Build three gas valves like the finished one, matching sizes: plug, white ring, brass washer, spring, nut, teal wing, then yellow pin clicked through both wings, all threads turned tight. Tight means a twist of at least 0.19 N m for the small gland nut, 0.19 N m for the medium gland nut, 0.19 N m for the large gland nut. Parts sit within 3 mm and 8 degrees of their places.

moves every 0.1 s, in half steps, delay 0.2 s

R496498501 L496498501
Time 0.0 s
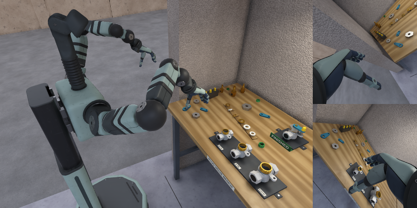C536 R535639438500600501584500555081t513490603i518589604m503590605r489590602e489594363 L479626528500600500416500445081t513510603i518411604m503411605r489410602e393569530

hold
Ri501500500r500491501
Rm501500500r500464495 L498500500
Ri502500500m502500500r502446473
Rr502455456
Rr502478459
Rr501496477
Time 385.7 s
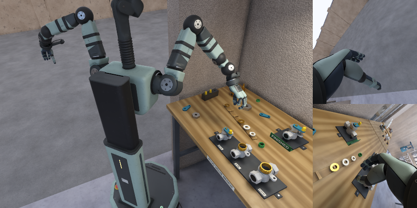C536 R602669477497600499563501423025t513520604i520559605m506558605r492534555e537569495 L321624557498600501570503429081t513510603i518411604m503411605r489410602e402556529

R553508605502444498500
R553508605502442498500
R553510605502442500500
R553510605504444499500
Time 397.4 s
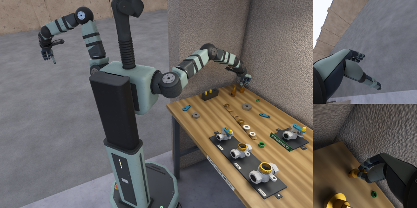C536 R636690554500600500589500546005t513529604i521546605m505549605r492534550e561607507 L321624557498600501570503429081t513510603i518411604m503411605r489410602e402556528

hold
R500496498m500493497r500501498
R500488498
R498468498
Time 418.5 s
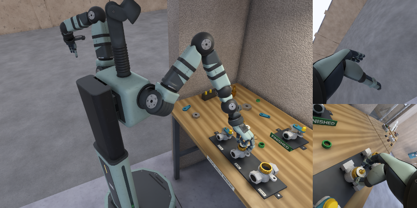C536 R588683413501600503562502421039t513514604i520564605m505565605r492534553e540573446 L353624580498600502540503409081t513510603i518411604m503411605r489410602e419556525

hold
hold
R496486503496500501500
R495476505494500501500t500502500i500498500m500498500
R494480503t500505500i500495500m500495500
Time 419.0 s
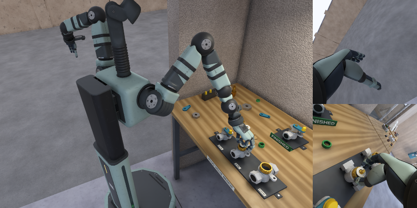C536 R588681413501600502562501421039t513514604i520564605m505565605r492534556e539573446 L354624580498600502540503409081t513510603i518411604m503411605r489410602e419556525

R498492498498500502500t500509500i500491500m500491500
Rt500511500i500492500m500489500
R502500498500500500500t500504500m500495500
Rt500504500i500496500m500495500
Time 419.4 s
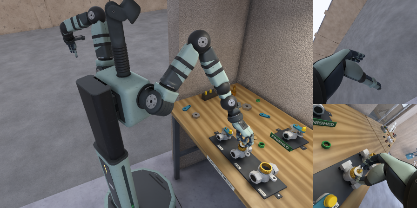C536 R588679413500600500562500421023t513521605i520557606m505557605r492534556e537572448 L353624580498600502540502409081t513510603i518411604m503411605r489410602e419556525

R498500498t500501500i500498500m500499500
Rt500505499i499497499m500496499r500500499
Rt500501500i500499500m500499500r500499500
Rt500502500i500498500m500499500r500499500
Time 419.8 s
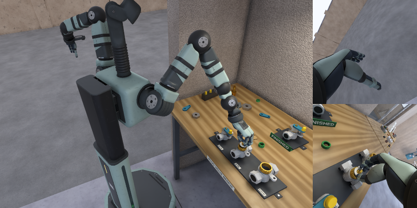C536 R588680413500600500562500421014t513526604i520553605m505552605r492534555e537572448 L353624580498600502540502409081t513510603i518411604m503411605r489410602e419556525

Rt500505499i500497500m500498499r500500499
R500504498t500501500i500499500m500499500r500501500
R500508498i500501500m500501500
R500510500r500500501
R500510500
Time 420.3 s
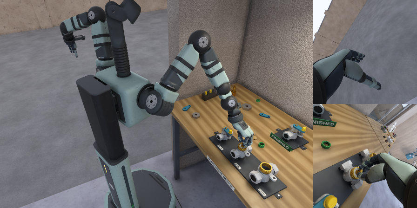C536 R588680413500600500562500421011t513528604i520551605m505552605r492534555e538572448 L353624580498600502540503409081t513510603i518411604m503411605r489410602e419556525

R500508498
R500508498
R500506500
R500502500
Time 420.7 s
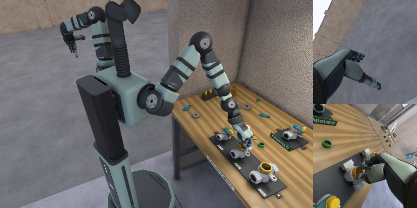C536 R588682413500600500562500421013t513527604i520552605m505553605r492534556e539574448 L353624580498600502540502409081t513510603i518411604m503411605r489410602e419556525

R498500500t500499500
R494500501m500499500
R493500497
R495500493
R501500492
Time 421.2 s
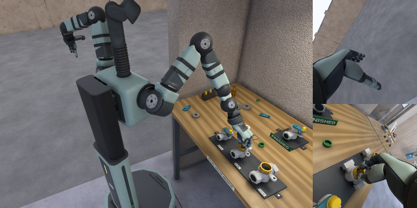C536 R587683414500600500562500421015t513526604i520553605m505554606r492534556e539574448 L354624580498600502540503409081t513510603i518411604m503411605r489410602e419556525

R505500495
R504500497
R498498500t500501500
R496486501
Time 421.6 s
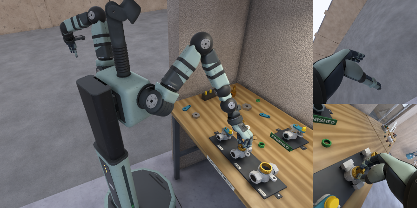C536 R588683413500600500562500421014t513525604i520552605m505552605r492534556e540574448 L353624580498600502540502409081t513510603i518411604m503411605r489410602e419556525

R498476500t500499500i500502500m500502500
R500480498t500495500i500506500m500506500
R500490498t500491500i500509500m500509500
Rt500489500i500511500m500511500
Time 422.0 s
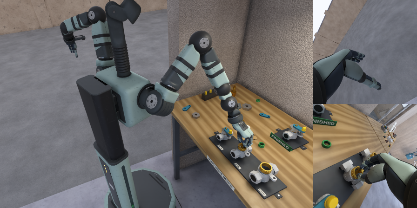C536 R588680413500600500562500421015t513526604i520553605m505553605r492534556e537572448 L354624580498600502540503409081t513510603i518411604m503411605r489410602e419556525

hold
Ri500504500m500504500
R498500498
hold
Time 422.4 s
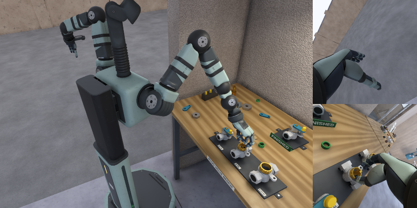C536 R588679413500600500562500421037t512515604i520565605m505565605r492534556e537572448 L354624580498600502540503409081t513510603i518411604m503411605r489410602e419556525

hold
hold
R501470504500496500500
R500444514500490500500
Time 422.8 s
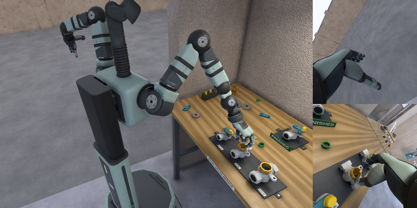C536 R588679413500600500562500421038t512514604i520565605m505565605r492534556e537571448 L353624580498600502540503409081t513510603i518411604m503411605r489410602e419556525

R501450546500468500500
R504476578500444500500
R509496598500432500500
R514506601500430500500
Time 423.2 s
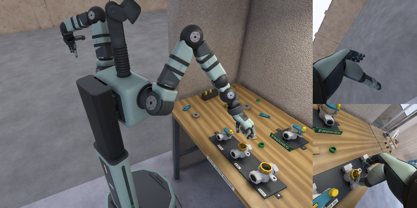C536 R588670423500600500578500437038t512514604i520565605m505565605r492534556e527566448 L353624580498600502540503409081t513510603i518411604m503411605r489410602e419556525

R514514599500430500500
R511518597500432500500
R509520596500432500500
R509520598502432500500
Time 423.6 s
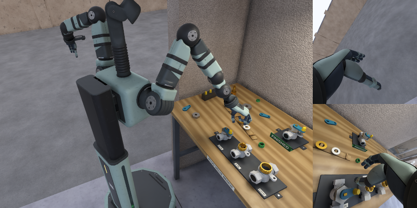C536 R591673445500600499599500484038t512514604i520565605m505565605r492534556e527566449 L354624580498600502540502409081t513510603i518411604m503411605r489410602e419556525

R509520598502432500500
R509522598500432500500
R511524595500432500500
R511526595500432500500
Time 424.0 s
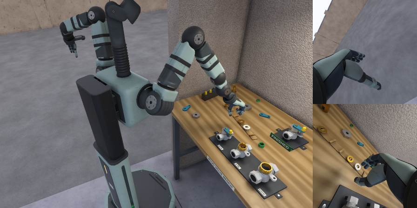C536 R593678469500600500592500539038t512514604i520565605m505565605r492534556e533569448 L353624580498600502540502409081t513510603i518411604m503411605r489410602e419556525

R511526595500430500500
R509526598500430500500
R510528600500430500500
R509528598500432500500
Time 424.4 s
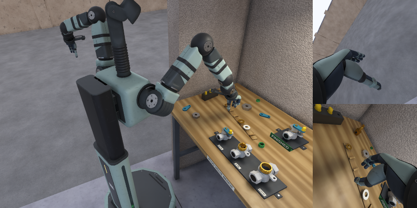C536 R594683488500600500566500575038t512514604i520565605m505565605r492534556e543578450 L353624580498600502540502409081t513510603i518411604m503411605r489410602e419556525

R509528594500436500500
R510528586500440500500
R509524567500452500500
R506520552502464500500
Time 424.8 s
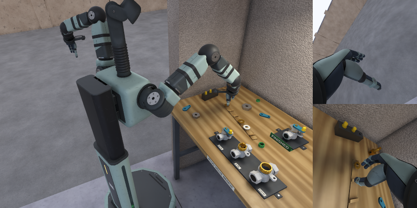C536 R596690508500600499523501597038t512514604i520565605m505565605r492534556e551593456 L353624580498600502540502409081t513510603i518411604m503411605r489410602e419556525

R503518532502478500500
R501516516500488500500
R499510506
R498502500502498500500
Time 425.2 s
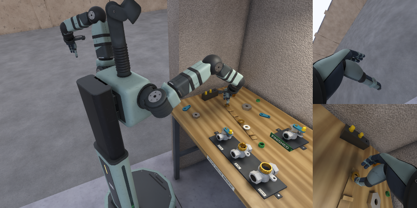C536 R597695516500600499504501600038t512514604i520565605m505565605r492534556e555604458 L353624580498600502540502409081t513510603i518411604m503411605r489410602e419556525

hold
hold
hold
hold
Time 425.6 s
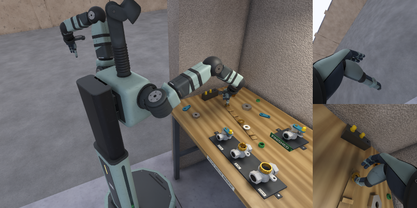C536 R597695516500600500503500600038t512514604i520565605m505565605r492534556e555604458 L353624580498600502540502409081t513510603i518411604m503411605r489410602e419556525

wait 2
R506504489
R513512480
R509520482500502500500
R505522491
R500524498
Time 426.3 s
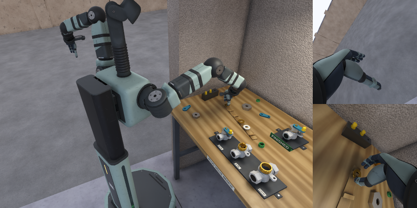C536 R599697514500600500504500600038t512514604i520565605m505565605r492534556e557606457 L353624580498600502540502409081t513510603i518411604m503411605r489410602e419556525

R498524498
R498514498
hold
Rt500501500
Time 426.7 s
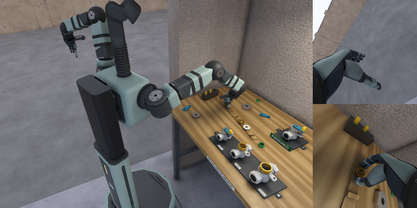C536 R599701514500600500504500600038t512514604i520565605m505564605r492534556e557609457 L353624580498600502540502409081t513510603i518411604m503411605r489410602e419556525

hold
R499506496t500502500i500498500m500499500
R499500496t500505500i500495500m500496500
R499494496
Rt500505500i500499500m500495500
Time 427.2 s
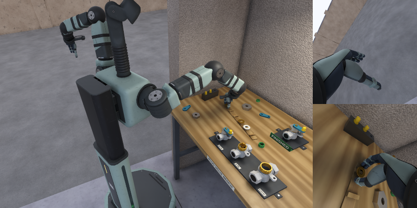C536 R599701514500600500504500600034t512516604i520563605m505562605r492534556e557609457 L353624580498600502540502409081t513510603i518411604m503411605r489410602e419556525

R497494496t500504500i500501500m500496500
Rt500504500m500496500
Rt500504500m500496500
Rt500501500i500498500m500499500
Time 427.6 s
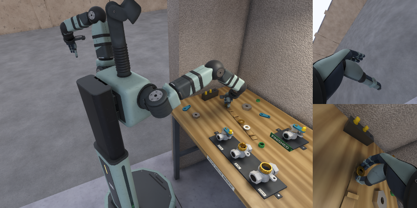C536 R599700513500600500504500600028t513520604i520562605m505558605r492534556e557608457 L353624580498600502540503409081t513510603i518411604m503411605r489410602e419556525

Rt500505499i500496499m500498499r500500498
R500496498t501507498i499495499m500497498
R500490498r500500497
R500478498t500507499i500496500m500495499
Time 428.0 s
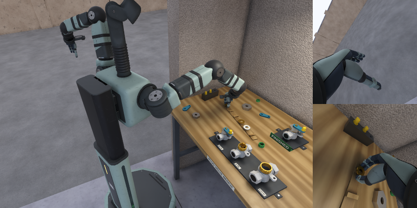C536 R599700514500600500504500600024t513522604i520560605m505558605r492534554e557608457 L354624580498600502540502409081t513510603i518411604m503411605r489410602e419556525

R498470498r500500498
R498466498r500500498
R498468498t500508498i499496499m500496499r500500498
R500478498i499495499m500496499r500500498
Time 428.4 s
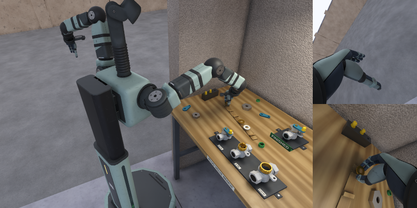C536 R599695514500600500504500600023t512522604i520559605m505556605r492534552e556604457 L353624580498600502540502409081t513510603i518411604m503411605r489410602e419556525

hold
Rt501508498r500500498
hold
hold
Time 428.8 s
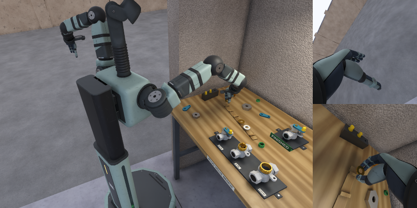C536 R599692514500600500504500600022t512522604i520558605m505556605r492534549e556603456 L354624580498600502540502409081t513510603i518411604m503411605r489410602e419556525

Rr500501498
R497496484500502500500
R493488459500508500500
R491480431502516500500
R487474405502524500500r500501499
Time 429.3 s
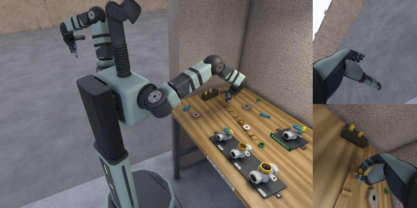C536 R599691510500600500507500600022t512522604i520558605m505556605r492535547e555600455 L354624581498600502540502409081t513510603i518411604m503411605r489410602e419556525

R486472389502526500500
R486470385502528500500e483442454
R486472385502528502500
R486472387502528502500
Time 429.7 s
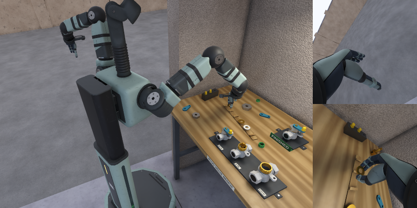C536 R596685486501600502528498596022t512522604i520558605m505556605r492536546e552586446 L353624580498600502540503409081t513510603i518411604m503411605r489410602e419556525

R484474387502528502500
R484474387502526502500
R486474387502526502500
R486476385502528502500
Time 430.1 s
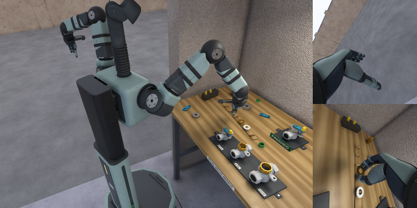C536 R594679462500600503547497588022t512522604i520558605m505556605r492536546e547576433 L353624580498600502540503409081t513510603i518411604m503411605r489410602e419556525

R484478387502528502500
R486478387500528502500
R486482387500528502500
R486484387502528502500e490494473
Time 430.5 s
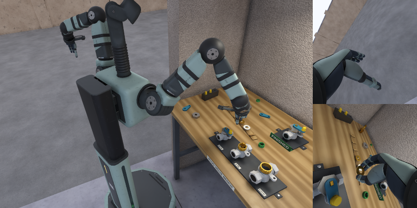C536 R591674437501600504564496577022t512522604i520558605m505556605r492536546e542571419 L354624580498600502540503409081t513510603i518411604m503411605r489410602e419556525

R487488395502524502500t502508498e506504497
R490492409500522500500e507506493
R491504433500516500500
R493518455500512500500
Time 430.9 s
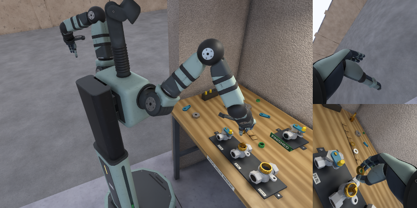C536 R589672416501600506577496564022t513522604i520558605m505556605r492536546e542570415 L354624580498600502540503409081t513510603i518411604m503411605r489410602e419556525

R496526472
R498526488
R500518498
hold
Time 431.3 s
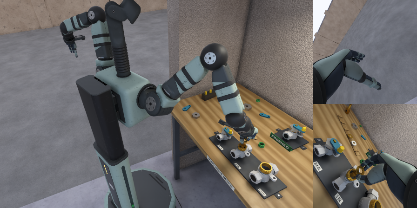C536 R589676411501600506579496561022t513522604i520558605m505556605r492536546e544574410 L354624580498600502540503409081t513510603i518411604m503411605r489410602e419556525

hold
hold
hold
hold
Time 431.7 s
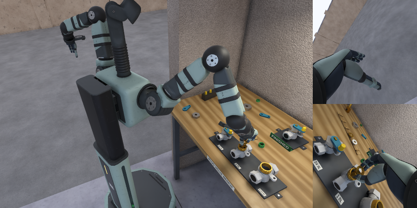C536 R589677412501600506579496561022t513522604i520558605m505556605r492536546e545574410 L354624580498600502540503409081t513510603i518411604m503411605r489410602e419556525

hold
hold
R493500497
R489500496500500502500
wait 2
R502502500
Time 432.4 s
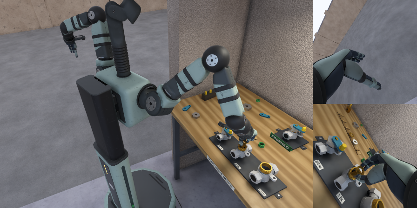C536 R588678411500600506579496561022t513522604i520558605m505556605r492536546e545574410 L354624580498600502540503409081t513510603i518411604m503411605r489410602e419556525

R504508499
R504512499
R502512498
R500512498
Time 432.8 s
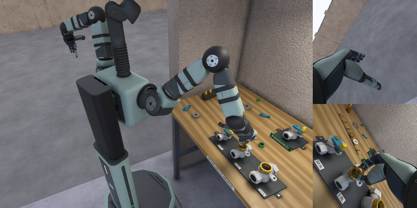C536 R588679411500600506579496561022t513522604i520558605m505556605r492536546e546575409 L354624580498600502540503409081t513510603i518411604m503411605r489410602e419556525

R498512498
R498508500
hold
R498498500
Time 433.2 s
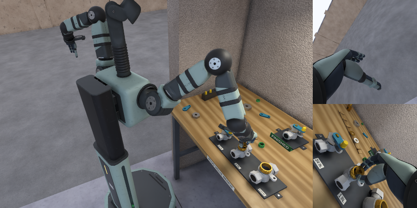C536 R589682411500600506579496561022t513522604i520558605m505555605r492536546e547577408 L354624580498600502540503409081t513510603i518411604m503411605r489410602e419556525

R496498501
R496498499
R495498497t500508498
R497500496
